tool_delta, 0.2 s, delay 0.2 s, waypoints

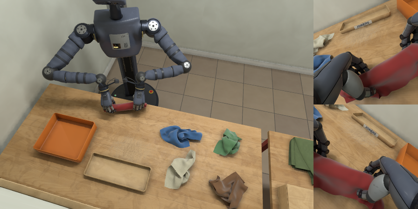R -308 1168 712, 23 97 1, 5 0 -100, 40, tips 15 16 125, 21 70 126, 4 72 126, -13 65 121, -28 64 109. L -167 1169 722, -24 97 -1, -5 0 100, 39, tips 16 -10 124, 21 -64 125, 4 -64 127, -13 -63 123, -28 -59 110. Base. Camera 1219, -1 85 53, 100 1 0

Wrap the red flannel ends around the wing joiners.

R509534472500500499484t500513498i500493499m500493498r501498499l501500500 L505463471500501500486t501472496i500508498m501510497r501506498l500499500
